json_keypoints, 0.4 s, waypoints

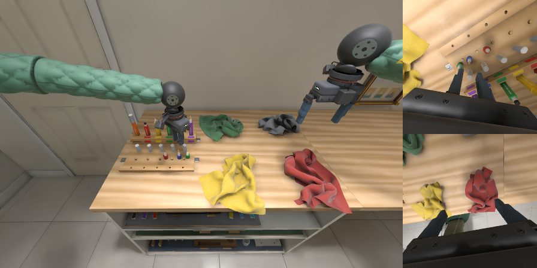R 536 -399 260, 0 0 -100, 0 -100 0, 110. L 617 80 108, 0 0 -100, 70 72 0, 29. Base. Camera 145 -5 533, 77 -2 -64, -3 -100 0
{"right": {"points": [536.0, -399.5, 380.3, 535.8, -334.5, 260.3, 535.8, -464.5, 260.3]}, "left": {"points": [616.7, 80.3, 227.9, 633.9, 98.0, 108.0, 599.5, 62.8, 107.9]}, "base": [0.0, 0.0, 0.000]}

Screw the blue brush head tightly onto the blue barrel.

{"right": {"points": [536.4, -399.5, 379.8, 536.2, -334.6, 259.8, 536.2, -464.6, 259.9]}, "left": {"points": [607.6, 83.3, 180.1, 622.3, 103.2, 60.1, 593.1, 63.6, 60.0]}}
